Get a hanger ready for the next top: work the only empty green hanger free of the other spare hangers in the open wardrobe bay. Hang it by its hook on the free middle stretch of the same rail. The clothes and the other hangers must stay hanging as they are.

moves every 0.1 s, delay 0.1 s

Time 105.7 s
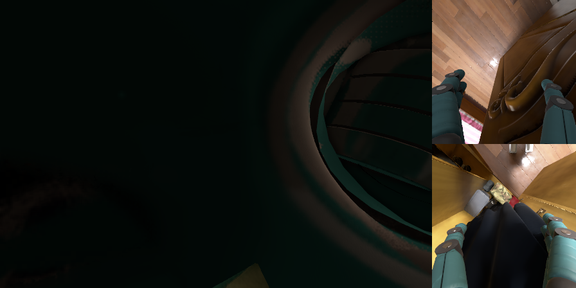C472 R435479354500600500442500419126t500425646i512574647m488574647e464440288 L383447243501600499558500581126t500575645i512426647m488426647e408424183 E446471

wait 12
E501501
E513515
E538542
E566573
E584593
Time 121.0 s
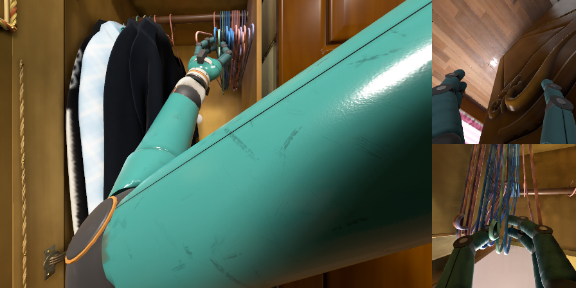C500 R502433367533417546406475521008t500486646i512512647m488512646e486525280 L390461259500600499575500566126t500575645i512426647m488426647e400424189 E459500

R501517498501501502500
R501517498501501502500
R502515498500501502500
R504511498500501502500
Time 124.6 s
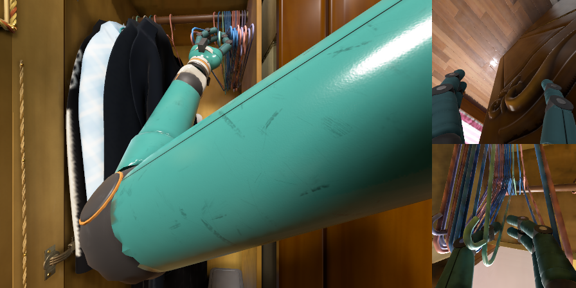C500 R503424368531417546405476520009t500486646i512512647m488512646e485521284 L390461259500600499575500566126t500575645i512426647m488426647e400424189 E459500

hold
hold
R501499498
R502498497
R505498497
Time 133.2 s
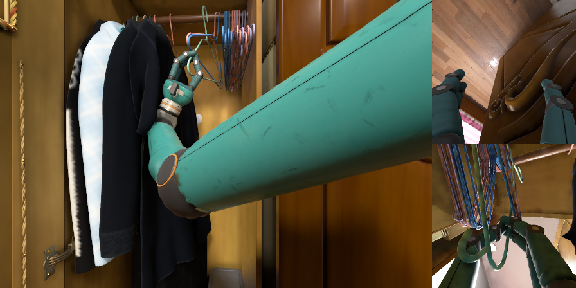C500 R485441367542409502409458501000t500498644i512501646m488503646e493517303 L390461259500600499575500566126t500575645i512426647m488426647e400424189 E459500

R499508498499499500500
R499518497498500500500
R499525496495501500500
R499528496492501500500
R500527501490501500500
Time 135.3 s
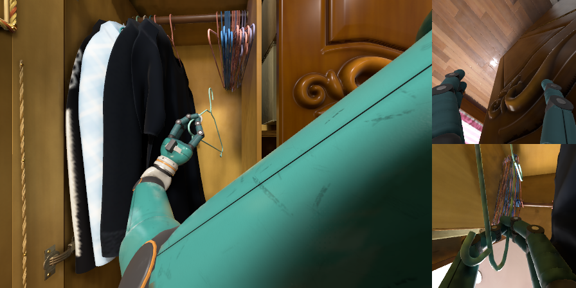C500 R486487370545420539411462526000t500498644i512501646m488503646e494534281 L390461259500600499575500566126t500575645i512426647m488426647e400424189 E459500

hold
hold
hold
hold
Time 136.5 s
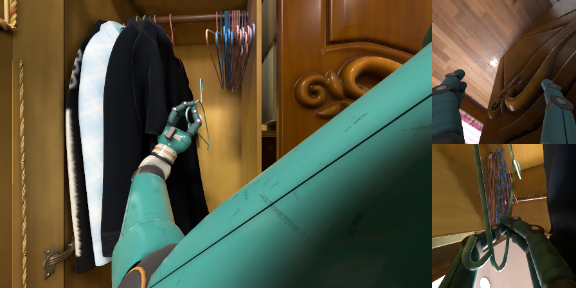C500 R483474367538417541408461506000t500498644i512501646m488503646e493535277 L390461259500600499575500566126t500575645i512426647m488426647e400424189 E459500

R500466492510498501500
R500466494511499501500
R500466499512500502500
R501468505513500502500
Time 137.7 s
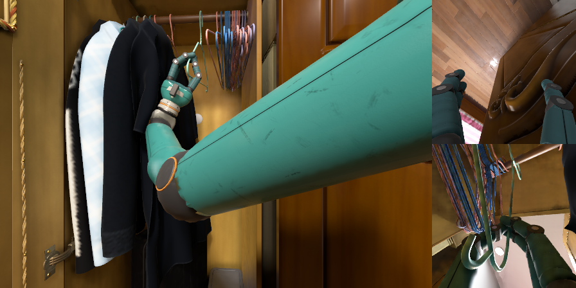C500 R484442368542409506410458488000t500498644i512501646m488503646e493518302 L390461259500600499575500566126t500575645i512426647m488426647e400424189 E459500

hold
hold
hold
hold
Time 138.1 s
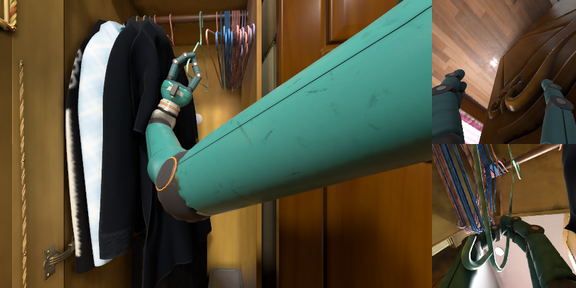C500 R484442368542409506410458488000t500498644i512501646m488503646e493518302 L390461259500600499575500566126t500575645i512426647m488426647e400424189 E459500

hold
hold
hold
hold
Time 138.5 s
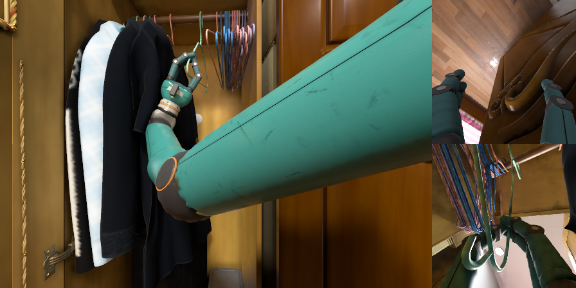C500 R484442368542409506410458488000t500498644i512501646m488503646e493518302 L390461259500600499575500566126t500575645i512426647m488426647e400424189 E459500

hold
hold
R501494501502499500500
R501487503504497501500
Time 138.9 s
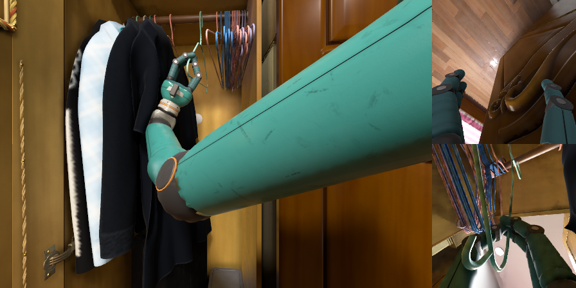C500 R484441369542409506410458487000t500498644i512501646m488503646e493517303 L390461259500600499575500566126t500575645i512426647m488426647e400424189 E459500

R502480506505496501500
R502477509506495501500
R503480510506496501500
R503485510505497501500
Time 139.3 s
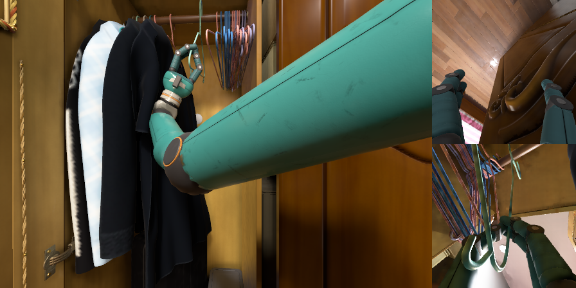C500 R485432372543410501412458477000t500498644i512501646m488503646e494509310 L390461259500600499575500566126t500575645i512426647m488426647e400424189 E459500

R502492506
R501497502
R500500500500499500500
hold
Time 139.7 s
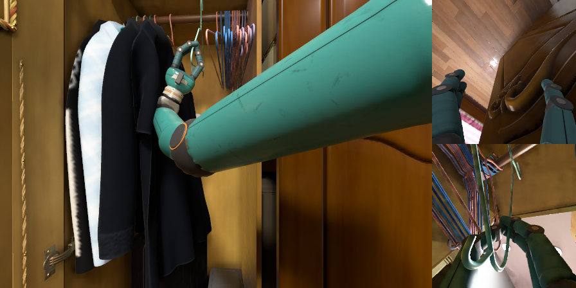C500 R485430374544410500413458475000t500499644i512501646m488503646e495506312 L390461259500600499575500566126t500575645i512426647m488426647e400424189 E459500

hold
hold
hold
hold
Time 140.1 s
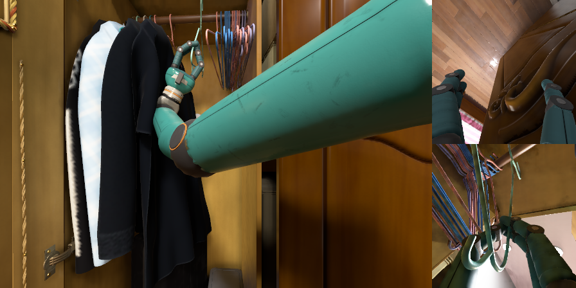C500 R485430373544410500413458475000t500499644i512501646m488503646e495506312 L390461259500600499575500566126t500575645i512426647m488426647e400424189 E459500

hold
hold
hold
hold
hold
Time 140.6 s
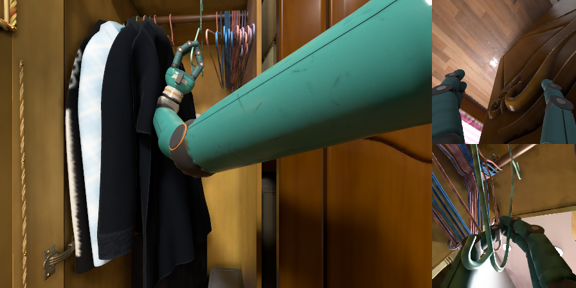C500 R485430373544410500413458475000t500499644i512501646m488503646e495506312 L390461259500600499575500566126t500575645i512426647m488426647e400424189 E459500

R500499501
R500498503
R501496506
R501496509
R501498512
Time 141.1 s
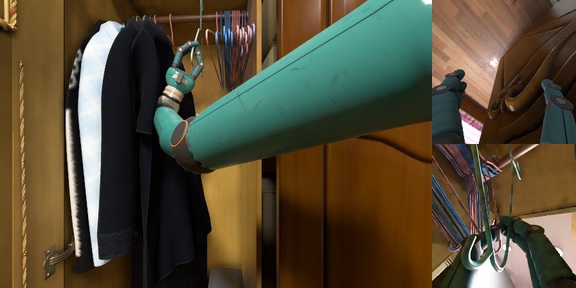C500 R485429375544410500413458475000t500499644i512501646m488503646e495504313 L390461259500600499575500566126t500575645i512426647m488426647e400424189 E459500

R501500513
R501499511499500500500
R499498506497500499500
R496497500495500498500
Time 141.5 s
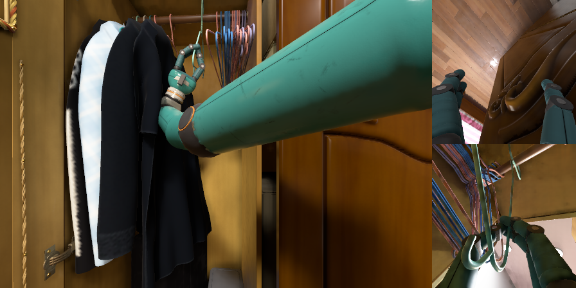C500 R486428380543410501413458475000t500499644i512501646m488503646e497498317 L390461259500600499575500566126t500575645i512426647m488426647e400424189 E459500

R492497493492500498500
R490496488490500498500
R488496484488500497500
R488496482487500497500
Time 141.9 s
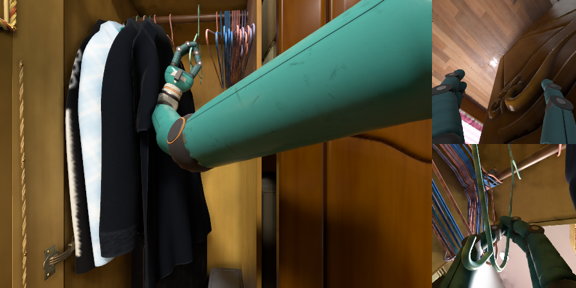C500 R482427377541409513411458481000t500499644i512501646m488503646e491508307 L390461259500600499575500566126t500575645i512426647m488426647e400424189 E459500

R490497483489500497500
R493497486491500497500
R497496489492502494500
R500495491492504490500
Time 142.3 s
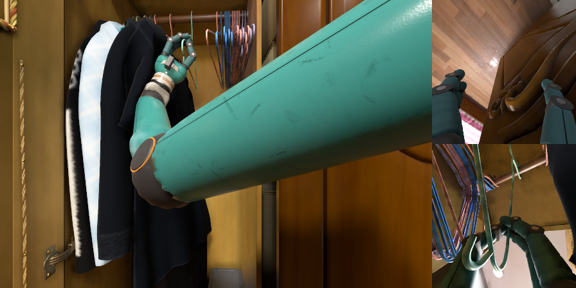C500 R478425371536411528409460488000t500499644i512501646m488503646e486514295 L390461260500600499575500566126t500575645i512426647m488426647e400424189 E459500

R502497494490505488500
R502499496488504487500
R501499497486503489500
R500499498486502491500t500509495i500492496m500493496
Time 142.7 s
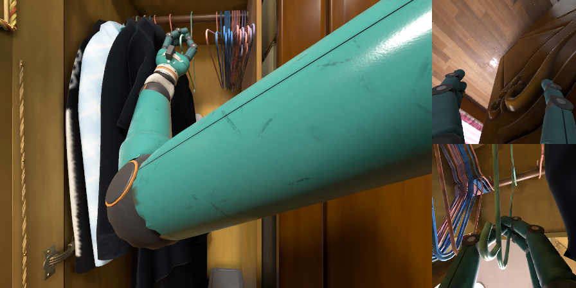C500 R478424369523411539403474498000t500499644i512501646m488503646e486519289 L390461259500600499575500566126t500575645i512426647m488426647e400424189 E459500

R500499499491501495500t500496501i500503500m500501500
Rt500497501i500502500
Rt500499500i500500499m500499500
Rt500506497i500495498m500495498
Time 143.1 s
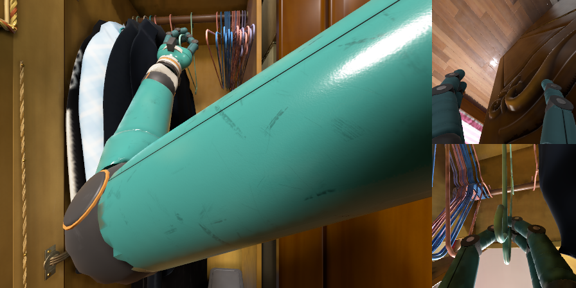C500 R478424369517415551402482503000t500496645i512503646m488504646e483520283 L390461260500600499575500566126t500575645i512426647m488426647e400424189 E459500

Rt500507497i500494498m500494498
Rt500507496i500494497m500493497
Rt500506497m500495497
Rt500504498i500496498m500496498
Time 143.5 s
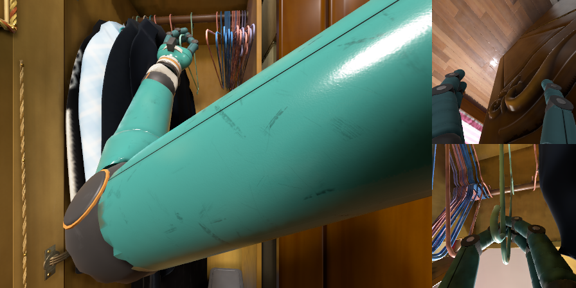C500 R478424369517415550402482503000t500498644i512502646m488503646e483520283 L390461259500600499575500566126t500575645i512426647m488426647e400424189 E459500

Ri500497499
Rt500499500i500499500m500499500
Ri500501500m500501500
Rt500499500
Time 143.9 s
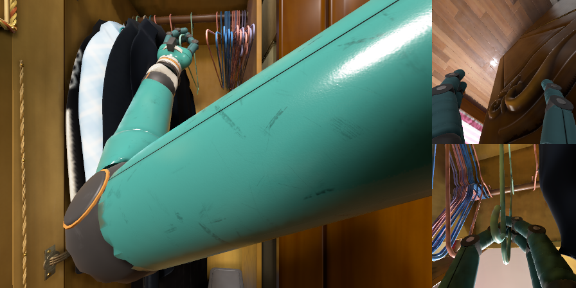C500 R478424369517415550402482503000t500497644i512503646m488503646e483520283 L390461259500600499575500566126t500575645i512426647m488426647e400424189 E459500

hold
Ri500499500m500499500
Rt500501500i500499500
hold
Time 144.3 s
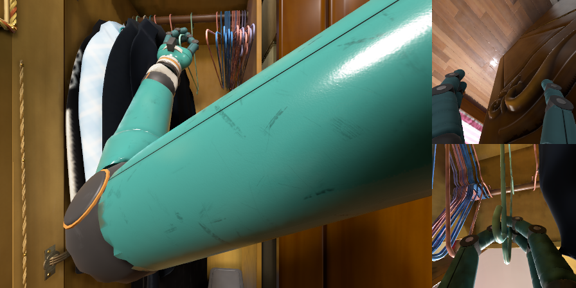C500 R478424369517415550402482503000t500496644i512503646m488504646e483520283 L390461259500600499575500566126t500575645i512426647m488426647e400424189 E459500

Rt500500499i500500499
Rt500499500i500501500
hold
Rt500501500i500500501m500499499
R499500500500500499500t500499500i500501500m500501499
R496501500501499498500t500491501i500509501m500508500
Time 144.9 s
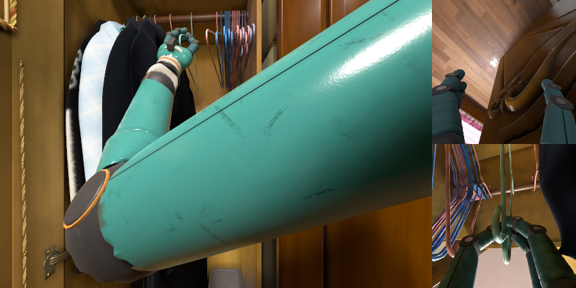C500 R478424369517415550402482503000t500496644i512503646m488503646e484520283 L390461259500600499575500566126t500575645i512426647m488426647e400424189 E459500

R495501500502498497500t500482501i500517501m500516501
R495502499503498497500t500480501i500517501m500519501
R497504498504499498500i500517500m500516500
R499508497504499498500i500513500m500511499
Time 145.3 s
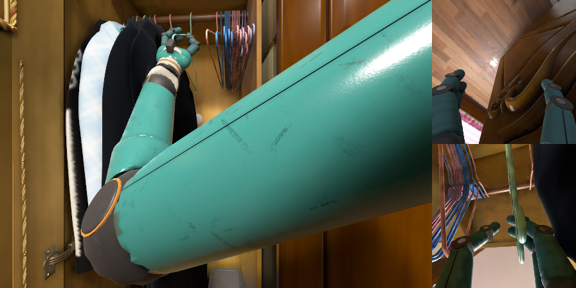C500 R476424368513413548401486501022t500479645i512517647m488520647e486523286 L390461259500600499575500566126t500575645i512426647m488426647e400424189 E459500

R500515495505499498500i500510500
R500522492507499500500i500507500
R499531489509500501500m500499499
R499539487511500501500t500501501i500502500m500497500
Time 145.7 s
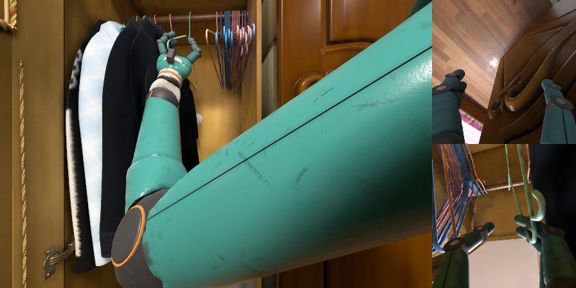C500 R476432365511409540401487498036t500475645i512527646m488528646e492530286 L390461259500600499575500566126t500575645i512426647m488426647e400424189 E459500

R500542486511500500500i500497500m500496500
R501540486511500500500t500501500i500495500
R504535485510500501500m500497501
R509530484509500501500i500497500
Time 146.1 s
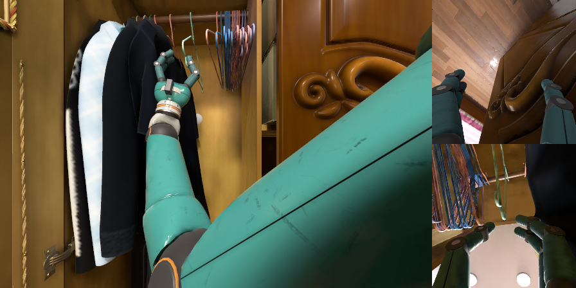C500 R476450359512404525401487496032t500476646i512525646m488524646e500539284 L390461259500600499575500566126t500575645i512426647m488426647e400424189 E459500

R516525483508500501500m500499500e520517496
R524522483507500501500
R522516486505500500500
R512508493
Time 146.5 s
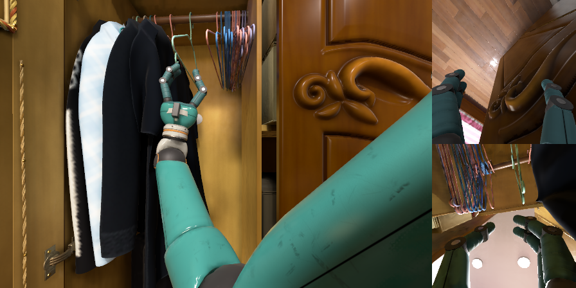C500 R484461351513402515401486494030t500476645i512523646m488523646e509547281 L390461259500600499575500566126t500575645i512426647m488426647e400424189 E459500

R503501498
hold
hold
hold
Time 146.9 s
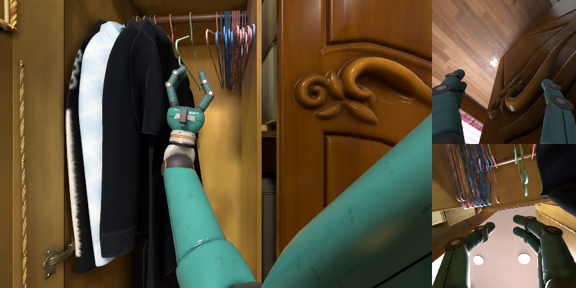C500 R486461350513402514401487494030t500476645i512523646m488523646e509548280 L390461259501600499575500566126t500575645i512426647m488426647e400424189 E459500

hold
hold
hold
hold
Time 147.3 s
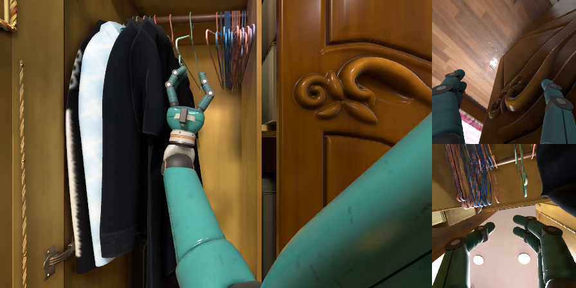C500 R486461350513402514401486494030t500476645i512523646m488523646e509548280 L390461259500600499575500566126t500575645i512426647m488426647e400424189 E459500

hold
hold
hold
hold
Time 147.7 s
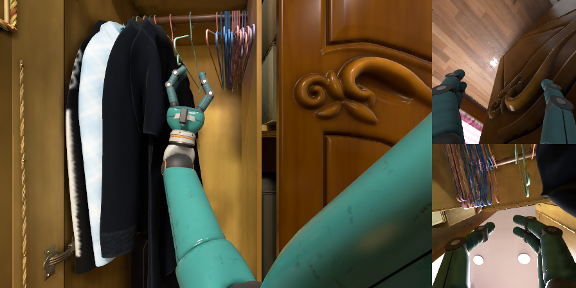C500 R486461350513402514401486494030t500476645i512523646m488523646e509548280 L390461259500600499575500566126t500575645i512426647m488426647e400424189 E459500

hold
hold
hold
hold
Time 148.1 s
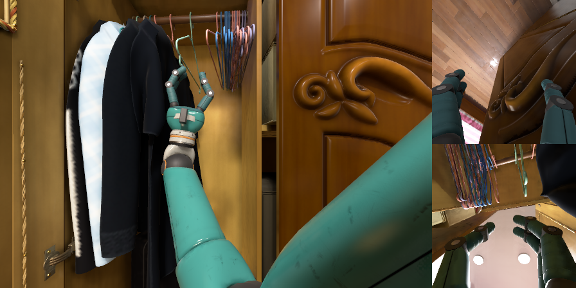C500 R486461350513402514401486494030t500476645i512523646m488523646e509548280 L390461259500600499575500566126t500575645i512426647m488426647e400424189 E459500

hold
hold
hold
hold
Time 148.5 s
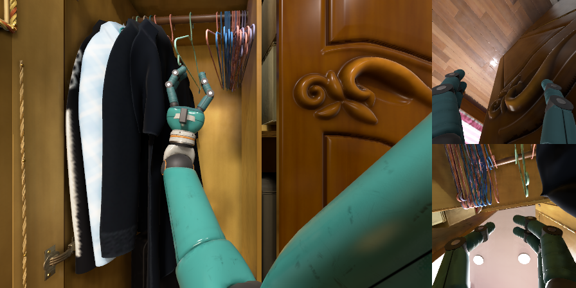C500 R486461350513402514401486494030t500476645i512523646m488523646e509548280 L390461259500600499575500566126t500575645i512426647m488426647e400424189 E459500

hold
hold
hold
hold
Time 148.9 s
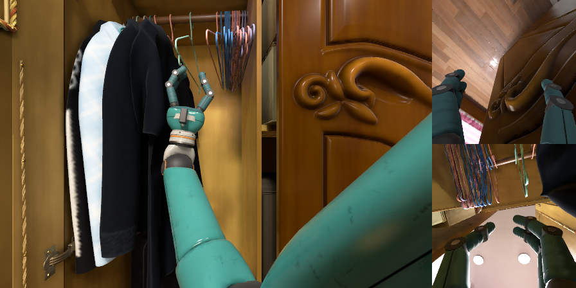C500 R486461350513402514401486494030t500476645i512523646m488523646e509548280 L390461259500600499575500566126t500575645i512426647m488426647e400424189 E459500

hold
hold
hold
hold
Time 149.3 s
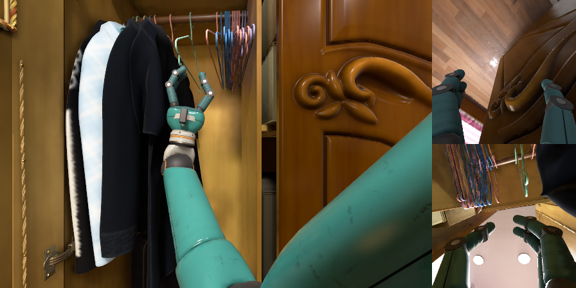C500 R486461350513402514401486494030t500476645i512523646m488523646e509548280 L390461259500600499575500566126t500575645i512426647m488426647e400424189 E459500

done
